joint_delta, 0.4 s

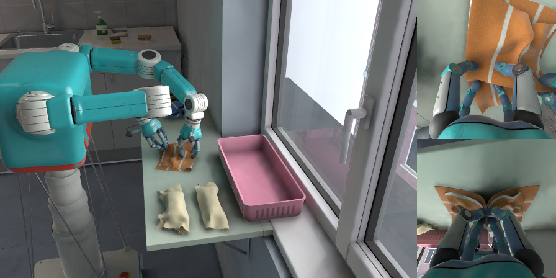R joints 94 13 -93 105 62 -84 78, 384 28 49, 43 -6 -90, 72 63 30, 5, tips 0 -9 124, 8 0 123, 0 10 125, -9 0 125. L joints 89 15 -92 60 -75 77 -83, 478 15 17, -18 2 -98, -78 -61 13, 41, tips 0 28 123, 27 0 123, 0 -27 123, -28 0 123. Torso joints 382. Base. Camera 335 -1285 768, 15 87 -47, 98 -18 -1

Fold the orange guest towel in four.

R500500500500500500500495t500523484i469500475m500466472r535500470 L497497499495501502497487t500492500i493500501m500505500r508500500 B500500500
